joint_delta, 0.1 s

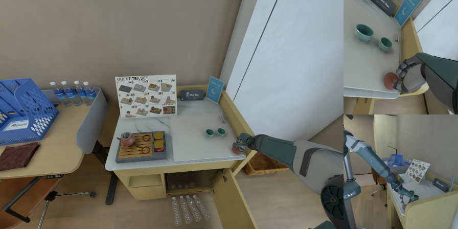R joints -39 32 105 6 -2, 509 387 52, 1 -1 -100, 76 65 0, 26, tips 15 27 124, 24 67 125, 6 67 125. Torso joints 630. Base. Head 60 45. Camera -19 244 695, 35 62 -70, 87 -50 0

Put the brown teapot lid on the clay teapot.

R500516503481500495t500505500i500496500m500495500 B500500500 E499500
